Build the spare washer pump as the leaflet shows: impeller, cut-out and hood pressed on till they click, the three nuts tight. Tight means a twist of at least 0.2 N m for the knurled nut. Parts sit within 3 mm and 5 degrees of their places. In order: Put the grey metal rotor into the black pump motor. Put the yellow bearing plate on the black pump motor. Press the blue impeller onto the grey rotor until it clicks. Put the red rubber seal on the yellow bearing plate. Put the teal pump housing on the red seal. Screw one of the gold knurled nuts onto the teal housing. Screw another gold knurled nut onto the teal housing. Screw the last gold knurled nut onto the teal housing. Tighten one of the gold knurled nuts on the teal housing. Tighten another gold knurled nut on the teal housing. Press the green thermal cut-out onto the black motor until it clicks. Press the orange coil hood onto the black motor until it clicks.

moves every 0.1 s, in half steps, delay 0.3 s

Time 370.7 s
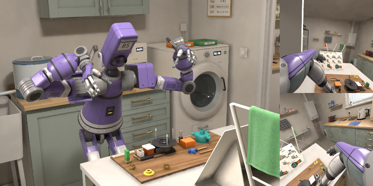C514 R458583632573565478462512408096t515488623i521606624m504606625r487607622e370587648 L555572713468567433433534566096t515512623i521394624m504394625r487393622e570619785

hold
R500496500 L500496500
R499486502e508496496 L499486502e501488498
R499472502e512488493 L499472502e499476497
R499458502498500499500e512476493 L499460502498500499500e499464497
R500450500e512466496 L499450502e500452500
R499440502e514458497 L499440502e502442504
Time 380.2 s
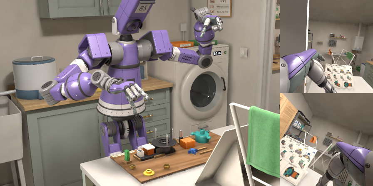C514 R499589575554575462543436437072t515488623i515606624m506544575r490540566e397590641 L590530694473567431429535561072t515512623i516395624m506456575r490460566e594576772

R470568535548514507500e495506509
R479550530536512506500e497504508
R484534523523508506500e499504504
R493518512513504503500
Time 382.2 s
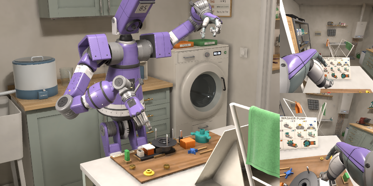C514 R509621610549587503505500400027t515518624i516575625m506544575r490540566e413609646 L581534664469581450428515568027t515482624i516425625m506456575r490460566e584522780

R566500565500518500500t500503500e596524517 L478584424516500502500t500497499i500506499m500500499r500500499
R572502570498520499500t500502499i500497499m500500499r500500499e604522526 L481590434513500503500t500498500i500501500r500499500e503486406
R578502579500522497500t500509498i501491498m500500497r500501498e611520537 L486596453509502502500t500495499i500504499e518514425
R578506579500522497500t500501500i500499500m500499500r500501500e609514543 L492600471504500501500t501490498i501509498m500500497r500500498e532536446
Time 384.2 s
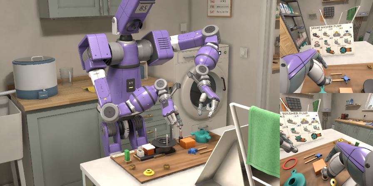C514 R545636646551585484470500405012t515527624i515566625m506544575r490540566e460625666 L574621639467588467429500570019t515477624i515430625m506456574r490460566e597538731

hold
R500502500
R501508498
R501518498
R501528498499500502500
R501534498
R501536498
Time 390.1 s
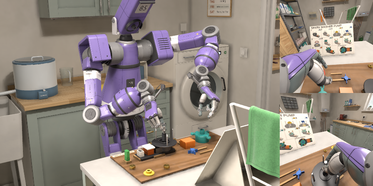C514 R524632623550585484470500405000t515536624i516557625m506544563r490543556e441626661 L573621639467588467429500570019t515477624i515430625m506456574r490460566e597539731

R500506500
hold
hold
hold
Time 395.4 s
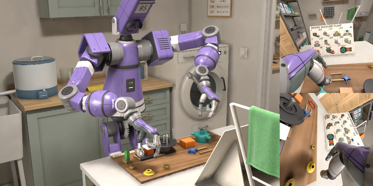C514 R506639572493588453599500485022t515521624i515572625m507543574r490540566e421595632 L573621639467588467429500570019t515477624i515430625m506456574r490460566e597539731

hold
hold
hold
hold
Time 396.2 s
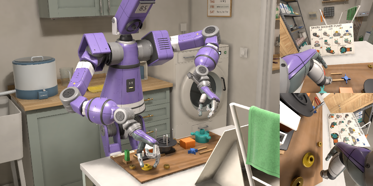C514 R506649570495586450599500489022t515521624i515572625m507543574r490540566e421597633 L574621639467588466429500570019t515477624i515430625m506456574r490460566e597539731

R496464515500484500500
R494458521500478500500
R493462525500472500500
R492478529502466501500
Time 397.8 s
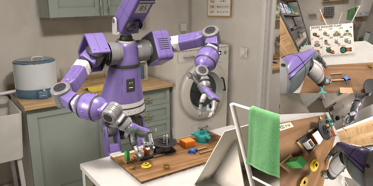C514 R503646587525587457587500550022t515521624i515572625m507543574r490540566e411592633 L574621639467588467429500570019t515477624i515430625m506456574r490460566e597539731

hold
hold
hold
R500504500
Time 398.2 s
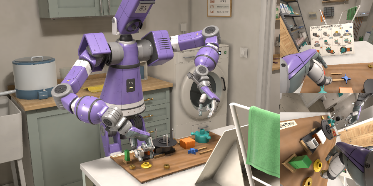C514 R503649587526586457586500551022t515521624i515572625m507543574r490540566e412593634 L573621639467588466429500570019t515477624i515430625m506456574r490460566e597539731

R500508500
R499520502
R499528502
R499530502
R500520500
R500510500
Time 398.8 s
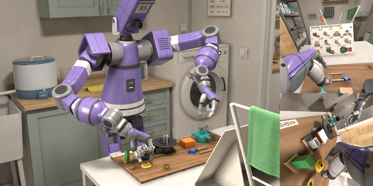C514 R503651587525586457586500550022t515521624i515572625m507543574r490540566e412594634 L574621639467588467429500570019t515477624i515430625m506456574r490460566e597539731

hold
hold
hold
hold
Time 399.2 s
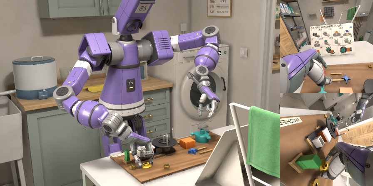C514 R503656587525586457586500550022t515521624i515572625m507543574r490540566e413596635 L574621639467588467429500570019t515477624i515430625m506456574r490460566e597539731

Rt500505500i500496500
hold
Rt500501500i500496500
Rt501503499
Rt501507499i501493499m500500497r500500497
Rt501506499i501495499
R500494500m500500497r500500497
R500482500t501504499i501496499m500500497r500500497
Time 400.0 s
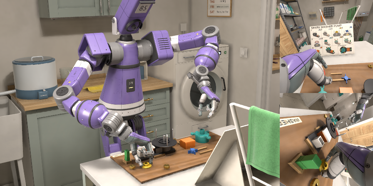C514 R503655587525586457586500550017t515524624i515570625m507543574r490540566e413596635 L574621639467588467429500570019t515477624i515430625m506456574r490460566e597539731

R501460498t500503500i500497500m500500497
R502434501m500500497r500501498e486466486
R505416509i500497499r500501498
R514412524502500501500
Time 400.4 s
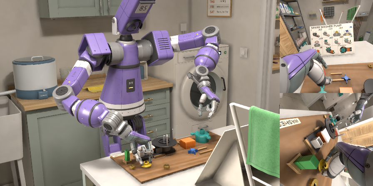C514 R503654587525587457586500550013t515527624i516567625m507544570r490540562e413595635 L574621639467588467429500570019t515477624i515430625m506456574r490460566e597539731

R525412540
R532418553
R540426565
R546436574
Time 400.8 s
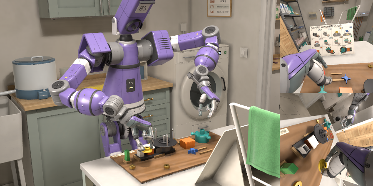C514 R505637591525587457586500550013t515527624i515567625m507544567r490541559e410588632 L573621639467588466429500570019t515477624i515430625m506456574r490460566e597539731

R550460582
R550498585
R547532583
R543554572
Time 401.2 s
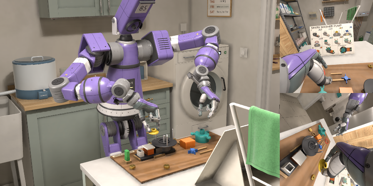C514 R512623602525587457587500550013t515527624i515567625m507544567r490541559e410585630 L573621639467588467429500570019t515477624i515430625m506456574r490460566e597539731

R532552556
R522538537t500503499i500497500
R511522521t500503499i500497500m500501499
R504512508t500500501i499502501m499500507r500499507
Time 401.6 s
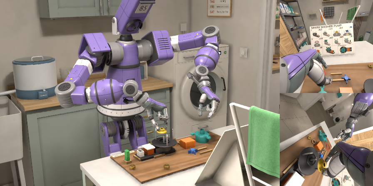C514 R522629620525587457587500550010t515529624i516565624m507543567r490541559e417590630 L574621639467588467429500570019t515477624i515430625m506456574r490460566e597539731

Rt500501501i500499501
Rt500502501i500498501
R500500500t500504500i500496500
Rt500505500i500495500
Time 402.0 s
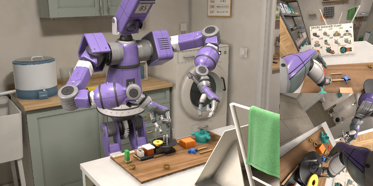C514 R524633624525587457586500550008t515531624i515565625m506543570r490541563e419595632 L573621639467588466429500570019t515477624i515430625m506456574r490460566e597539731

Rt500504500i500495500
Rt500504500i500495500
Rt500504500i501494500
Rt500504500i501495500
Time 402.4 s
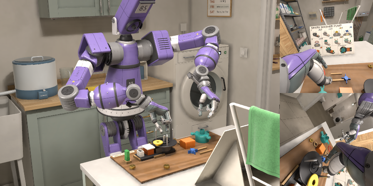C514 R524633624525587457586500550002t515535624i516560626m506543574r490540566e419595632 L574621639467588467429500570019t515477624i515430625m506456574r490460566e597539731

R500494500502502501500t500493500i500506500
R500484497505504504500t500487500i499513500
R499468494512510507500t500482500i499519500
R499452492523518510500t500481500i499519500
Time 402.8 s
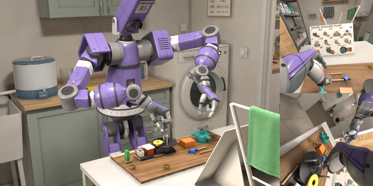C514 R524633624525587457586500550000t515540624i517554626m506543574r490540566e419595632 L574621639467588467429500570019t515477624i515430625m506456574r490460566e597539731

R499452489532524515500t500482500i499517500
R497466485540530517500
R497486485544532515500
R496492482547534514500
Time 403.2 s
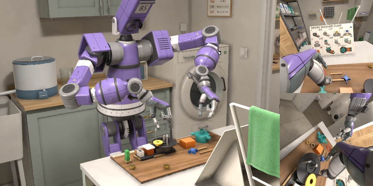C514 R524626623516593466591500542025t515519625i516575626m506544574r490540566e422592630 L573621639467588466429500570019t515477624i515430625m506456574r490460566e597539731

R494498482547534512500
R494498482548536507500
R492502481549536506500
R492502481549534503500
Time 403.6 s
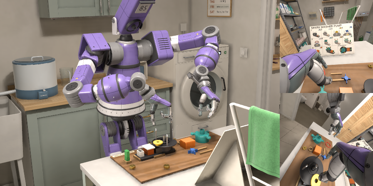C514 R523623621503599490597500523038t515510625i515583626m506544574r490540566e427589627 L574621639467588467429500570019t515477624i515430625m506456574r490460566e597539731

R491504483547534499500
R488504483548534494500
R488504483547534492500
R488504483547534489500
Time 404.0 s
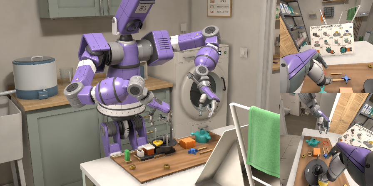C514 R521623618501596528600500496038t515510625i515583626m506544574r490540566e428590627 L574621639467588467429500570019t515477624i515430625m506456574r490460566e597539731

R487504484546534487500
R486506486545534485500
R486506486545534482500
R487508487545534479500
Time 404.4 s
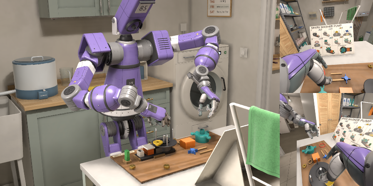C514 R519623616515583554597500475038t515510625i515583626m506544574r490540566e424594630 L574621639467588466429500570019t515477624i515430625m506456574r490460566e597539731

R487514487540532478500
R489526491536530477500
R491542493529526479500e483538538
R494558498520518485500
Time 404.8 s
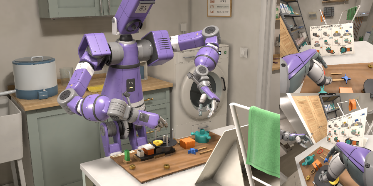C514 R517623614541557571587500450038t515510625i515583626m506544574r490540566e419600636 L573621639467588466429500570019t515477624i515430625m506456574r490460566e597539731

R497558498510510490500
R500544500
R500526500
R500514503
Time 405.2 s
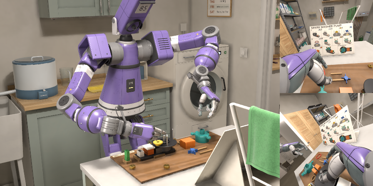C514 R516632613559537572577500437038t515510625i515583626m506544574r490540566e415608643 L573621639467588467429500570019t515477624i515430625m506456574r490460566e598539731

hold
R500500500
hold
hold
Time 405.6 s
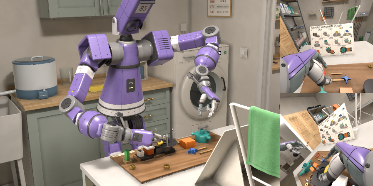C514 R516637613560536572577499436038t515510625i515583626m506544574r490540566e417611645 L574621639467588466429500570019t515477624i515430625m506456574r490460566e598539731

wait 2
R500502500502500501500
R498510499
R498520499
R500526500
R502528501
R502522501
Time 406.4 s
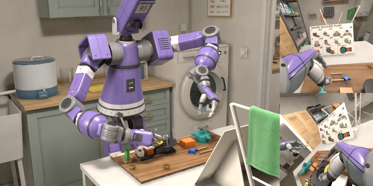C514 R516637613560536572577500436038t515510625i515583626m506544574r490540566e418611645 L574621639467588467429500570019t515477624i515430625m506456574r490460566e597539731

R500516500
hold
hold
hold
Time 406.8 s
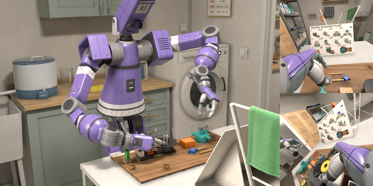C514 R516643613560536572577500436038t515510625i515583626m506544574r490540566e420613646 L574621639467588467429500570019t515477624i515430625m506456574r490460566e597539731

hold
hold
Rt500507500i500496500
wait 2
Rt500504500i500494500
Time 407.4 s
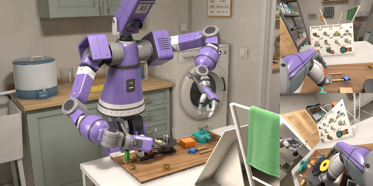C514 R516644613560536572577500436038t515510625i515583626m506544574r490540566e420613647 L574621639467588467429500570019t515477624i515430625m506456574r490460566e597539731

Rt500503500
Rt500503500i500494500
Rt500504500i500493500
Rt500500499i500497500
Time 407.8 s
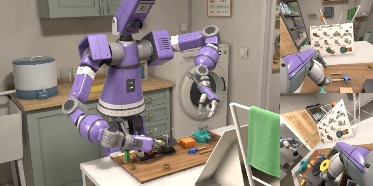C514 R516643613560536572577500436028t515517625i515577626m506543574r490540566e420613647 L574621639467588467429500570019t515477624i515430625m506456574r490460566e597539731

Rt500505499i500494499m500500499r500500499
Rt500508499i501492498m501500497r500500497
R500494500
R500480500t501509499i501492499m500500497r500500497
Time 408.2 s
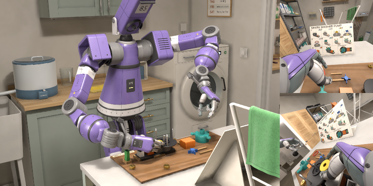C514 R516643613560536572577500436026t515518624i515574626m506543574r490540566e420613647 L574621639467588467429500570019t515477624i515430625m506456574r490460566e597539731

R500460500m500500497r500500497
R500444500m500500497
R498434496494498501500m500500497r500500497
R497430490487494500500e482468478
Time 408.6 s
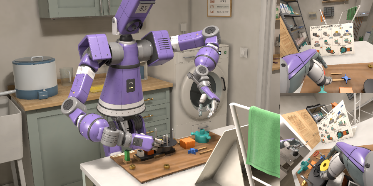C514 R516641613560536572577500436024t515519624i515573626m506543571r490541563e420612646 L574621639467588467429500570019t515477624i515430625m506456574r490460566e597539731

R497440485474488497500m500500497r500501497e494468475
R496462476462482496500
R495480471452478496500
R494490469450476496500m500501499r500501499
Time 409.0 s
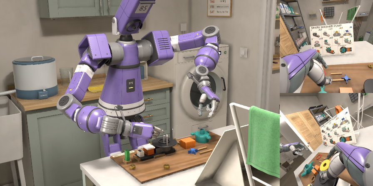C514 R516629612558539571578498437024t515519624i515573626m506543567r490541560e415608643 L573621639467588466429500570019t515477624i515430625m506456574r490460566e597539731

R492494471448476495500
R492494471448476495500
R492496471448476495500
R492496471450476496500
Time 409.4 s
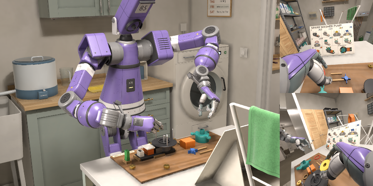C514 R514625606550558564586478453024t515519624i515573626m506544565r490542558e419604639 L574621639467588467429500570019t515477624i515430625m506456574r490460566e597539731

R491496473450476496500
R491496473447476496500
R491498473447476496500
R491498473447476496500
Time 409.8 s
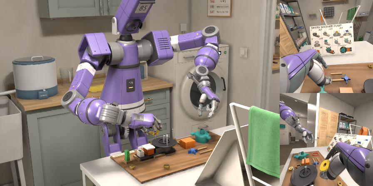C514 R513625600543577547590462479025t515519624i515573626m506544565r490542557e423601635 L573621639467588467429500570019t515477624i515430625m506456574r490460566e597539731

R493498474450476496500
R491498473448476495500
R490500474448476495500e493488492
R490500474447476496500
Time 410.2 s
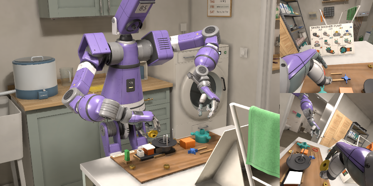C514 R510624592539590519590458514025t515519624i515573626m506544565r490542557e425598633 L574621639467588467429500570019t515477624i515430625m506456574r490460566e597539731

R490500474448476498500
R491500473448476495500
R489504471448476495500
R488512473450476496500
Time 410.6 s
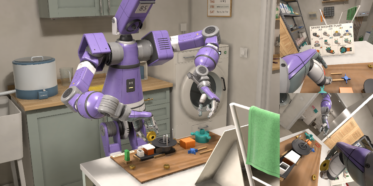C514 R509625586541591493583466543025t515519624i515573626m506544565r490542557e424596632 L573621639467588467429500570019t515477624i515430625m506456574r490460566e597539731

R488526473450478496500
R490550474450478496500
R492566478457482497500
R494572485473488499500
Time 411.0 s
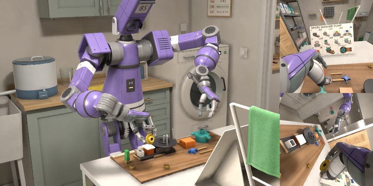C514 R507625579548582469573483566025t515519624i515573626m506544565r490542557e423596632 L574621639467588466429500570019t515477624i515430625m506456574r490460566e597539731

R496572492486494499500
R500574497
R500564500
R500552500
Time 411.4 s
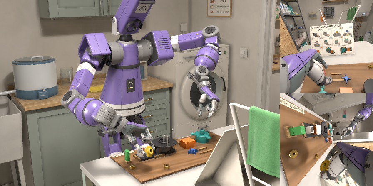C514 R505638575554571455565500576025t515519624i515573626m506544565r490542557e423600634 L573621639467588467429500570019t515477624i515430625m506456574r490460566e597539731

R500538500
R500524500
R500514500
R500510500
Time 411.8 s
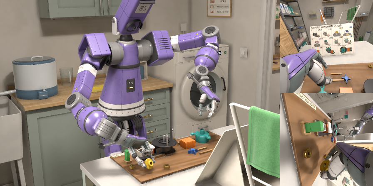C514 R505651574554571454564500577025t515519624i515573626m506544565r490542557e427604637 L574621639467588467429500570019t515477624i515430625m506456574r490460566e597539731

hold
hold
hold
hold
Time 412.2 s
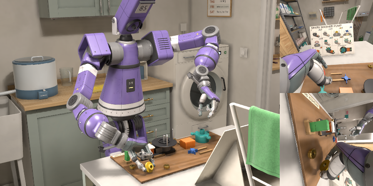C514 R505654574554571454564501576025t515519624i515573626m506544565r490542557e429605637 L574621639467588466429500570019t515477624i515430625m506456574r490460566e597539731

hold
hold
R498502503
R496504505
R493504505
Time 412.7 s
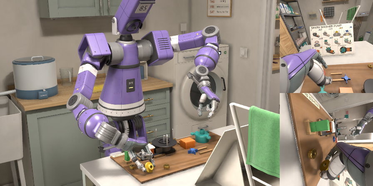C514 R505654574554571454564501576025t515519624i515573626m506544565r490542557e429605637 L574621639467588467429500570019t515477624i515430625m506456574r490460566e597539731

R493504505
R493504505
R496504505
R496506505
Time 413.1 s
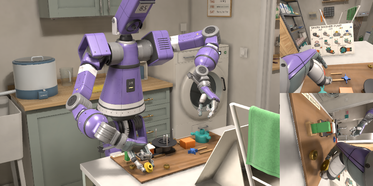C514 R504654575554571454565501576025t515519624i515573626m506544565r490542557e428606638 L574621639467588467429500570019t515477624i515430625m506456574r490460566e597539731

R495508503
R495508503
R496508502
R498506503
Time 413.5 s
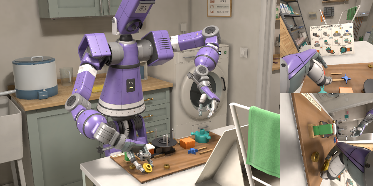C514 R503655576554571454565501576025t515519624i515573626m506544565r490542557e426606638 L574621639467588467429500570019t515477624i515430625m506456574r490460566e597539731

hold
R499502502
hold
hold
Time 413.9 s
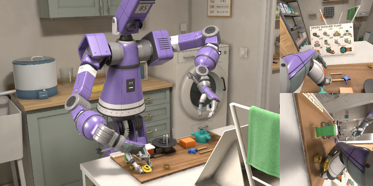C514 R503657577554571454564501576025t515519624i515573626m506544565r490542557e426607639 L574621639467588467429500570019t515477624i515430625m506456574r490460566e597539731

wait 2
R500500500503500500500t500504499i500496499
Rt501500500i501500500
R500500500500500500500t500499500i500501500
Rt501498500i500502500
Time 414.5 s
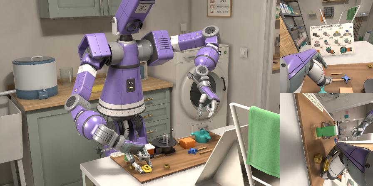C514 R503657577554571454565500576025t515519624i515573626m506544565r490542557e426607639 L574621639467588467429500570019t515477624i515430625m506456574r490460566e597539731

R500494500t501498500i500502500
R500480500t500497500i500503500e489490494
R501454498502504501500t500495500i500507500m500499504r500499503e476482491
R501436498502510504500t500497500i500505500m500500506r500499505
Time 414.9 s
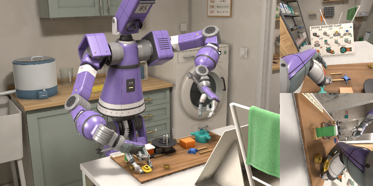C514 R502657577554571454565500576027t515517624i515575626m506544565r490542557e426607639 L573621639467588467429500570019t515477624i515430625m506456574r490460566e597539731

R502442501507522508500m500499507r500499505
R503460502513532510500m500500505r500499505
R506478502517542511500m500500503r500499504
R506490499520550513500m500500502
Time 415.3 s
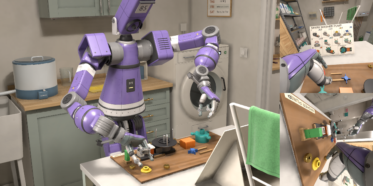C514 R503647577550572453568501573034t515513624i515581626m506544569r490541561e422604638 L573621639467588467429500570019t515477624i515430625m506456574r490460566e597539731

R506496499521554512500
R507496498523554510500r500500501
R506498499525554507500
R505498497526556505500
